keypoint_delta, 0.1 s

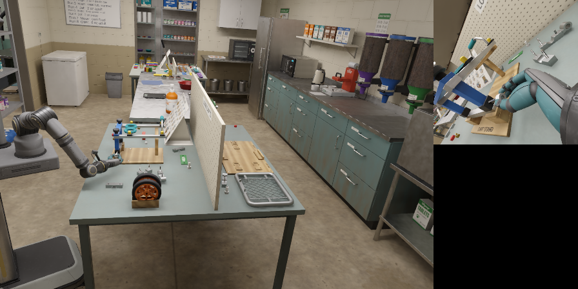R -495 754 1552, -16 0 99, 97 17 16, 12, tips 13 25 105, 18 48 105, 4 50 105. Base. Camera 831, 3 38 92, 100 -8 0

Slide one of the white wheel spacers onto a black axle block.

R498500510512502501490498498t501509498i500494498m500498499
